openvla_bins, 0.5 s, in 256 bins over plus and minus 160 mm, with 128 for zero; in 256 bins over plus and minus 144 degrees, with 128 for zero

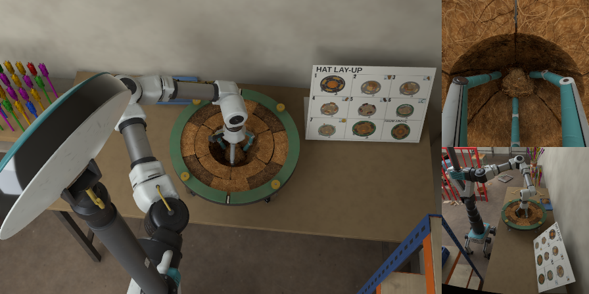R 48 23 1924, 2 47 88, 10 -88 47, 73, tips 0 -43 200, 37 21 200, -37 21 200. Base. Camera 1748, -2 -47 -88

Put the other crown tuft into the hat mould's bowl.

128 114 102 128 128 128 115 128 128 128 128 128 128 128 128 128 128 128 128
